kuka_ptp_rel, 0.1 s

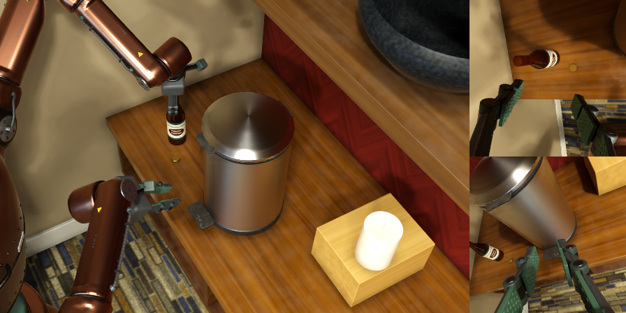R joints 97 24 -70 104 -123 56 -112, 493 278 355, 37 66 -65, 72 -65 -25, 31. L joints 16 124 -27 123 95 -76 48, 387 639 320, -17 36 -92, 32 -86 -40, 75. Torso joints 271. Camera 837 -568 1582, -13 63 -76, 97 24 3

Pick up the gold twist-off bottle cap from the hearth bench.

R: PTP_REL {A1 -1.12, A2 -0.69, A3 -0.68, A4 -0.72, A5 -3.15, A6 -3.65, A7 -1.46}
R: GRIP(13.8)
L: PTP_REL {A1 -0.56, A2 -0.65, A3 -3.06, A4 -0.10, A5 -1.02, A6 4.80, A7 0.01}
L: GRIP(63.8)
